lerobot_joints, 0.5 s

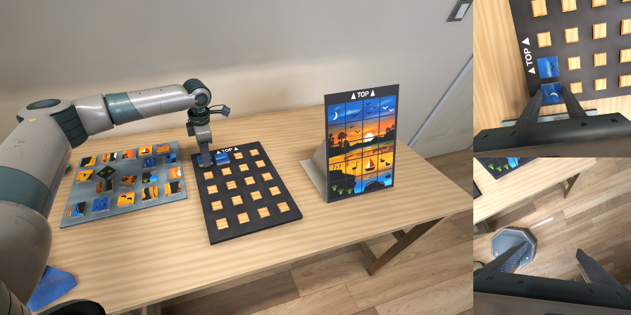R joints 3 112 5 127 -67 83 -144, 386 -462 274, 0 0 -100, 0 -100 0, 128. L joints 77 45 -84 90 81 -87 -11, 653 305 45, 0 0 -100, -83 -56 0, 50. Torso joints 633. Base. Head 17 44. Camera 133 23 612, 69 21 -70, 29 -96 0
{"right_j1.pos": 3.2, "right_j2.pos": 112.2, "right_j3.pos": 4.6, "right_j4.pos": 127.2, "right_j5.pos": -67.4, "right_j6.pos": 82.8, "right_j7.pos": -144.0, "right_grip.pos": 100, "left_j1.pos": 77.3, "left_j2.pos": 44.9, "left_j3.pos": -84.0, "left_j4.pos": 89.8, "left_j5.pos": 81.0, "left_j6.pos": -86.9, "left_j7.pos": -11.5, "left_grip.pos": 39, "t1.pos": 632.5, "forward.pos": 0.0, "left.pos": 0.0, "turn_left.pos": 0.0, "pan.pos": 17.0, "tilt.pos": 44.0}

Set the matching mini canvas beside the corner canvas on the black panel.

{"right_j1.pos": 2.9, "right_j2.pos": 112.3, "right_j3.pos": 4.8, "right_j4.pos": 127.1, "right_j5.pos": -67.4, "right_j6.pos": 82.6, "right_j7.pos": -144.1, "right_grip.pos": 100, "left_j1.pos": 76.1, "left_j2.pos": 44.3, "left_j3.pos": -84.3, "left_j4.pos": 88.7, "left_j5.pos": 80.2, "left_j6.pos": -85.9, "left_j7.pos": -11.6, "left_grip.pos": 50, "t1.pos": 632.4, "forward.pos": -0.1, "left.pos": 0.1, "turn_left.pos": 0.0, "pan.pos": 17.0, "tilt.pos": 44.0}
